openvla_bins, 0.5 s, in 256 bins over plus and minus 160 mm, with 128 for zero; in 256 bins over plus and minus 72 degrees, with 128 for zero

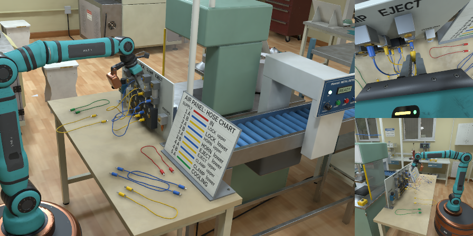R -176 -156 1894, 32 78 54, 49 35 -80, 12. Camera 984, 5 -90 -44

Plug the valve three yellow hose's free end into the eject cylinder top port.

141 123 137 128 128 127 0
